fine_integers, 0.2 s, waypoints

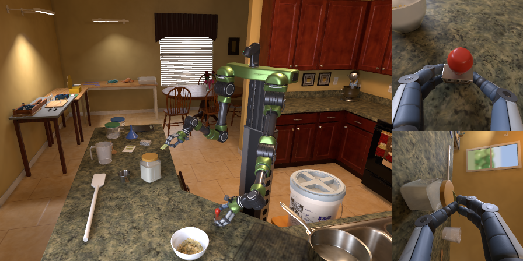R 606 -224 1144, 97 0 -22, 22 0 97, 0, tips 0 -5 143, 12 6 146, -12 6 146. L 712 376 946, 64 -39 -66, -52 -86 0, 43, tips 0 30 144, 12 -30 146, -12 -30 146. Base. Camera 1543 1169 1859, -61 -71 -35, -76 65 1
60596,-22397,114396,13709,13725,10892,0,0,-516,14340,1152,582,14571,-1151,579,14553,71209,37646,94640,25820,-7188,11593,4343,0,3032,14436,1151,-3026,14629,-1151,-3017,14641,0,0,0

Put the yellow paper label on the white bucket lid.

60618,-22382,114389,13716,13723,10896,0,0,1195,13440,1152,-1699,13180,-1151,-1802,13068,71195,37628,93984,25866,-7212,11514,2851,0,127,13429,1152,-577,13905,-1151,-573,13918,-9,-4,3
